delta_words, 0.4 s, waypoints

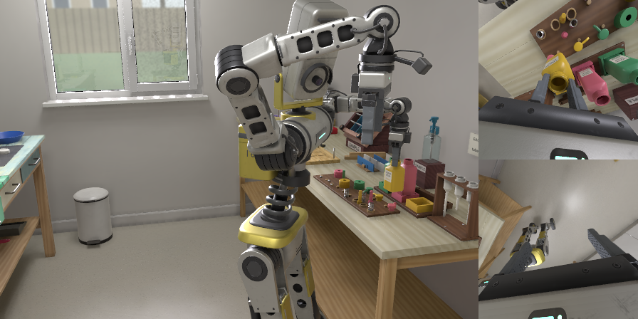R 264 204 875, 0 100 0, -41 0 -91, 110. L 578 489 1601, 0 100 0, 45 0 89, 35. Base. Camera 1534, 0 28 96, 100 1 0

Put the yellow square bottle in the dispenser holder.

R right 0 L right 77 down 22 near 11 cw 5 close 4 B500500500
